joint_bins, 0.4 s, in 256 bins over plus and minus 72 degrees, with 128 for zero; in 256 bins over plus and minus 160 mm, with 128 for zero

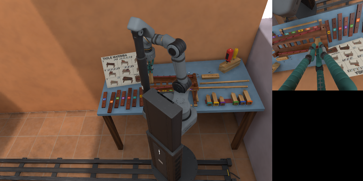R joints -36 -61 2 98 -29 96 -8, 150 370 330, -1 0 -100, -97 25 1, 13. Torso joints 746. Base. Camera -547 -501 1329, 36 58 -73, 75 -64 -15

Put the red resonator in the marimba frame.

133 123 133 148 141 95 141 1 128 128 128 128
